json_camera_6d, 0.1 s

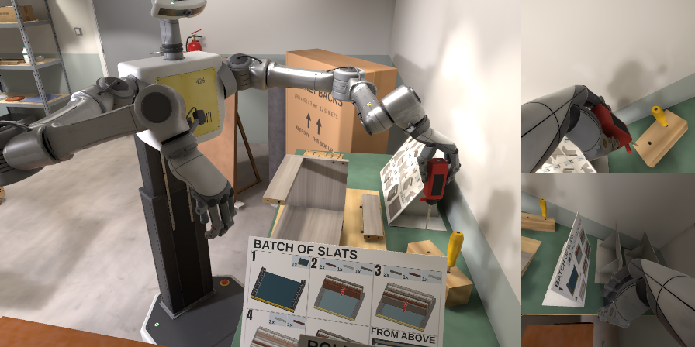R -93 92 709, -8 82 57, 78 41 -47, 20, tips 15 32 135, 25 69 136, 7 68 135, -11 69 132. L 468 12 991, 5 89 46, -100 4 4, 35, tips 15 -26 134, 27 -77 136, 7 -78 135, -11 -65 130. Base. Camera 1509, -3 -89 -45
{"right": {"position": [-0.093, 0.092, 0.709], "rotation": [0.619, -0.405, 0.673, 0.781, 0.408, -0.473], "gripper": 0.020, "thumb": [0.015, 0.032, 0.135], "index": [0.025, 0.069, 0.136], "middle": [0.007, 0.068, 0.135], "ring": [-0.011, 0.069, 0.132]}, "left": {"position": [0.468, 0.012, 0.991], "rotation": [-0.019, 0.461, -0.887, -0.999, 0.036, 0.041], "gripper": 0.035, "thumb": [0.015, -0.026, 0.134], "index": [0.027, -0.077, 0.136], "middle": [0.007, -0.078, 0.135], "ring": [-0.011, -0.065, 0.130]}, "base": [0.000, 0.000, 0.000]}

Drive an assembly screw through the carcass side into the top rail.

{"right": {"position": [-0.093, 0.090, 0.711], "rotation": [0.619, -0.402, 0.674, 0.781, 0.408, -0.473], "gripper": 0.020, "thumb": [0.015, 0.032, 0.135], "index": [0.025, 0.069, 0.136], "middle": [0.007, 0.069, 0.135], "ring": [-0.011, 0.069, 0.132]}, "left": {"position": [0.458, -0.035, 1.005], "rotation": [-0.210, 0.459, -0.863, -0.977, -0.062, 0.205], "gripper": 0.020, "thumb": [0.022, -0.076, 0.109], "index": [0.022, -0.043, 0.123], "middle": [0.006, -0.059, 0.128], "ring": [-0.011, -0.070, 0.131]}, "base": [0.000, 0.000, 0.000]}
